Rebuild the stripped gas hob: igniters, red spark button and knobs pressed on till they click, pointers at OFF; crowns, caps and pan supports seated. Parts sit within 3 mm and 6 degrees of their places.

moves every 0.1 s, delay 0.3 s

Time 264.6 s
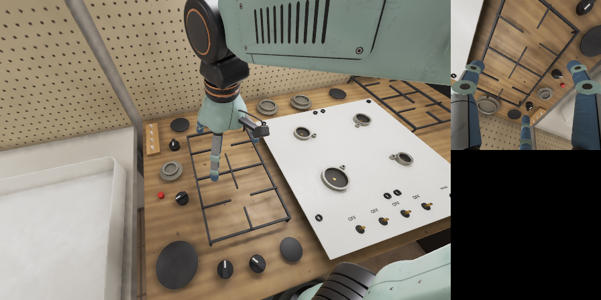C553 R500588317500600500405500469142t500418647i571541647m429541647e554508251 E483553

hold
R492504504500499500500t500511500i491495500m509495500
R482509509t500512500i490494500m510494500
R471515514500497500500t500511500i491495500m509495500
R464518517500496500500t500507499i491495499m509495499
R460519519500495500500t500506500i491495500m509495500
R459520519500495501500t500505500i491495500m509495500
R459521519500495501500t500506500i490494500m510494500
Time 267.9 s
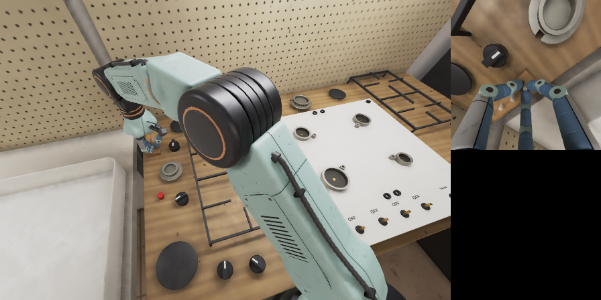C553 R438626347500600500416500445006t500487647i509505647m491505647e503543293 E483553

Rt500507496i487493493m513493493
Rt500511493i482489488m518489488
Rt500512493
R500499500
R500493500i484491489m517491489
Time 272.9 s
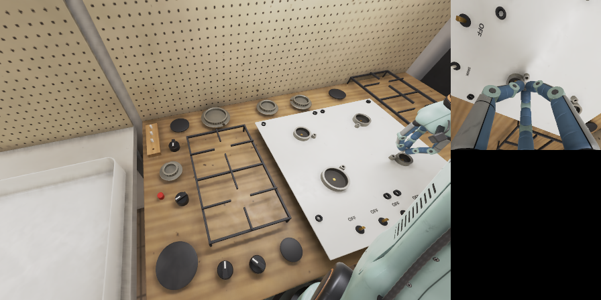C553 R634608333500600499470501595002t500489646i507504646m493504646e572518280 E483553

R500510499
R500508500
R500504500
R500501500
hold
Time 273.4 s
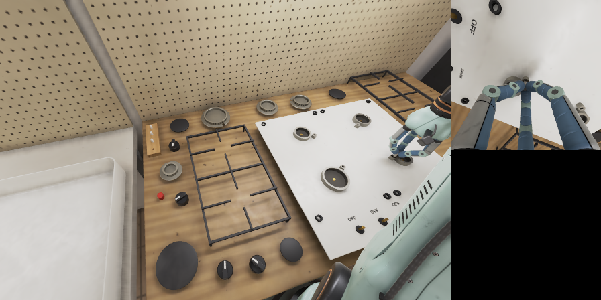C553 R634615335502600496470504595002t500489646i507504646m493504646e573520282 E483553

hold
R500505500
R500509500
R499511500
R499511500t500512493i484492490m516492490
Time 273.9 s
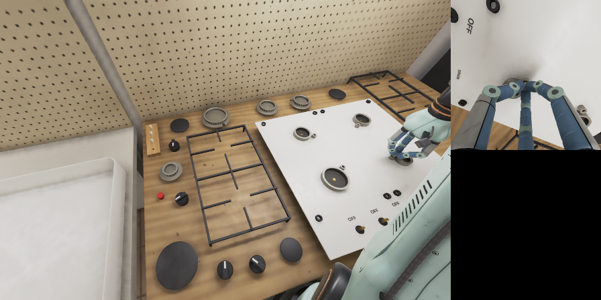C553 R634616335502600496470504595002t500489646i507504646m493504646e573520282 E483553

R500506499
R500500499t500512494i484491490m516491490
hold
R499501499
hold
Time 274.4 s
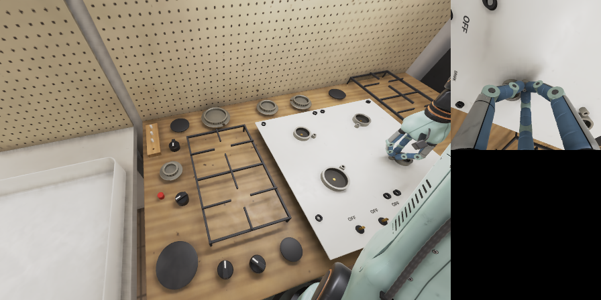C553 R634617335502600496470504595002t500489645i506504646m493504646e574520283 E483553

hold
R500500499t500506497i492495495m509495495
Rt500500499i499500500m501500500
R499499500t500498500i502501500m498501500
Rt500496500i503502500m497502500
R500498500t500491500i510506499m491505499
R499496500t500491500i510505500m490506499
R493491501t500496501i507504501m493504500
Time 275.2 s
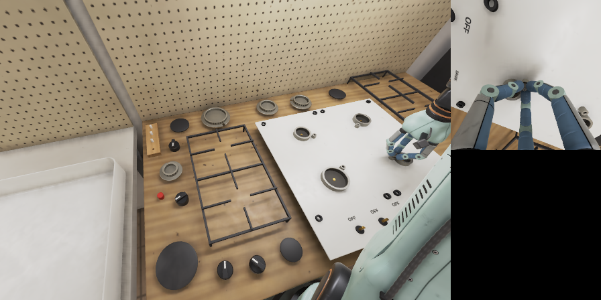C553 R633616335502600496470504595008t500485646i509505646m490506647e573520283 E483553

R484487502500501500500i503502501
R469489504500503500500
R456493507500504501500m501500500
R449496508500504501500m501500500
R448498508501504500500
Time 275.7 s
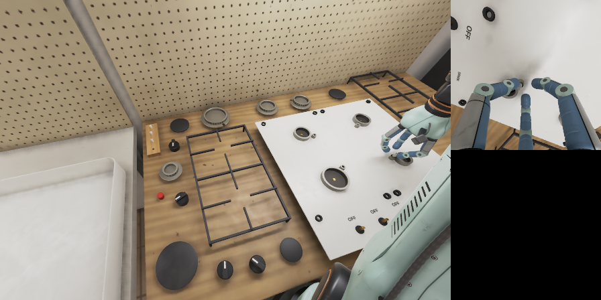C553 R626612336502600496472504596025t500480647i517510647m482510647e568517280 E483553

R447499508501505500500
R447500508500505501500
R448500508500504501500
R449500508501504501500
R448500508501505501500
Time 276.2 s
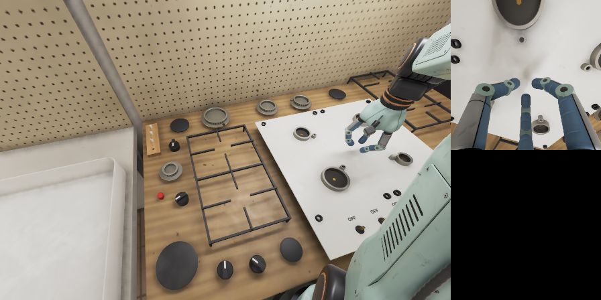C553 R598611340502600497480504598024t500480647i517510647m483510646e556513273 E483553

R447500509500505501500
R447500509500504501500
R448501508501504501500
R448501508501505502500
R447500508500505502500
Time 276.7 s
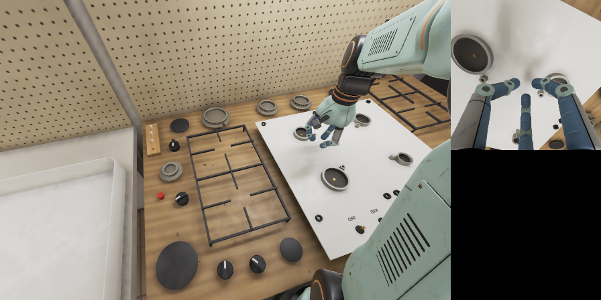C553 R569611344502600497488503599024t500480647i517510647m483510646e550512268 E483553

R448500509500504501500
R448500509501504501500
R448501509501505501500
R447501509500505501500
R447500509500504501500
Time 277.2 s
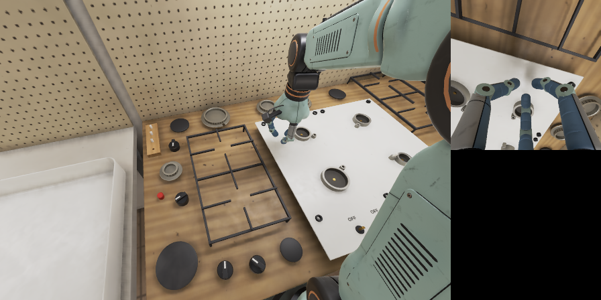C553 R538611348501600498498502600024t500480647i517510647m483510646e547512270 E483553

R448500508500504501500
R448501508501505501500
R448501509501505501500
R448500509500504501500
R447500509500504501500
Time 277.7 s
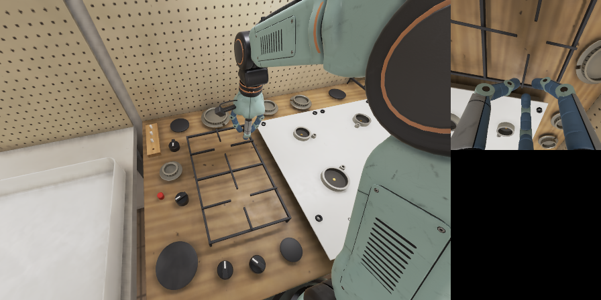C553 R512611352501600499506501600024t500480647i517510647m483510646e541516277 E483553

R448501508501505501500
R448501508501505501500
R447500508500504501500
R448501509500504501500
R448501509501504501500
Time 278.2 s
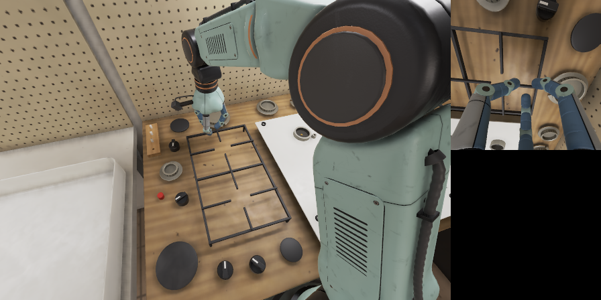C553 R480611357500600500515500599024t500480647i517510647m483510646e529524287 E483553

R448501508501504501500
R448501508501505501500
R447503509501505501500
R448507509500504501500
R452511508500504501500
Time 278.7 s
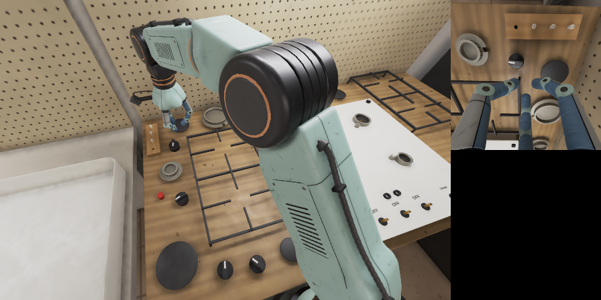C553 R451611361500600500524500597024t500480647i517510647m483510646e512539296 E483553

R464516506501503501500
R479517504501502500500
R491510502
R497504501
hold
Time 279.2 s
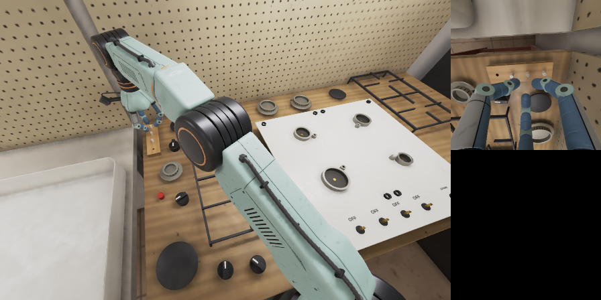C553 R433617363500600501529499596024t500480647i517510647m483510646e495564303 E483553

hold
R500508501t500506500i496497500m504498500
R501515501
R501516500t500506500i495497500m504497500
R500512500t500506500i495497500m504497500
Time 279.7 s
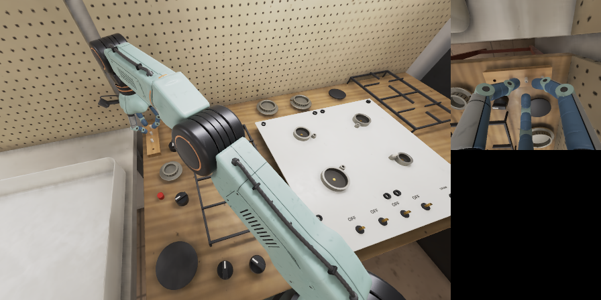C553 R432621364500600501529499596020t500483647i516509647m484509647e495566303 E483553

R500508500t500506500i495497500m504497500
R500505500t500506500i495497500m504498500
Rt500506500i495497500m505498500
R500501500t500501500i499499500m503499500
Rt500505496i493496495m506496496
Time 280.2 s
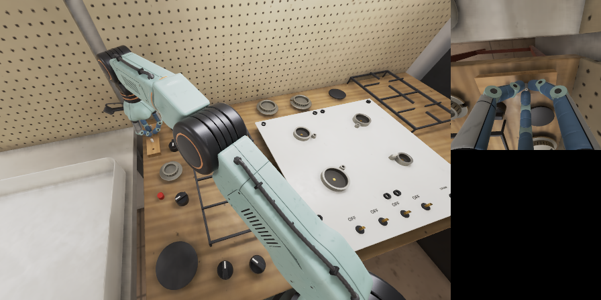C553 R432626364500600501529499596006t500491647i510506647m489506647e495564303 E483553

Rt500510494i486492491m512493492
R500500500t500510494
R500493500i488494493
R502484500500501500500
R510476500
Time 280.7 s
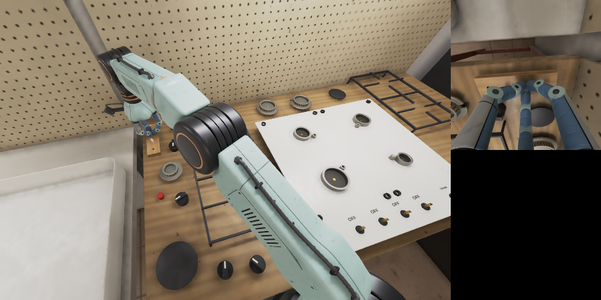C553 R432626364500600501529499596002t500492646i508504646m490505646e495564303 E483553

R520470500500502500500
R535473500500503500500
R548481501500504500500
R554489501499504500500i487494492
R554494500499503500500t500510494i486493491m514492491
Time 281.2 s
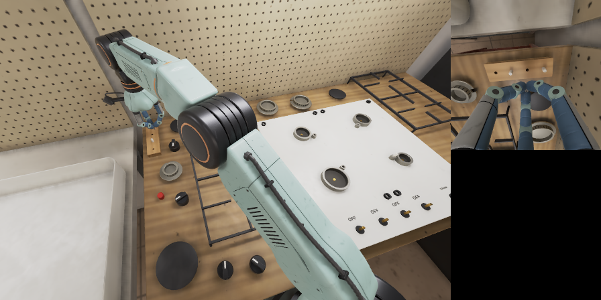C553 R441614364500600501532499595002t500493646i508504647m490505646e502553301 E483553

R554497500500503500500t500511494i484492490m515491490
R555498501500504499500t500512494m516491490
R555499501500504499500
R554499501500504500500
R554498500500503500500
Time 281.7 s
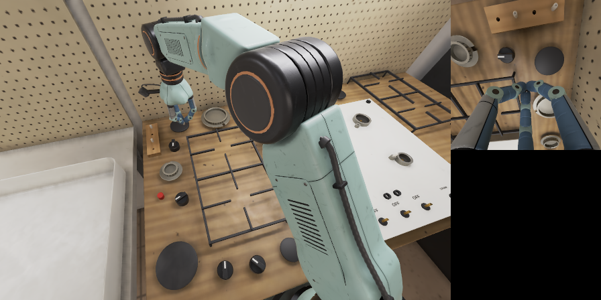C553 R470610365499600501538499592002t500493646i508504646m490505646e521532295 E483553

R554498501500503499500t500510494i486493491m514492491
R554499501500504499500t500511494i484492490m515492490
R554499501500504499500t500510494i486493491m514492491
R554499501500503499500t500508496i488494493m512493493
R554499501499503499500t500510495i486493492m514492492
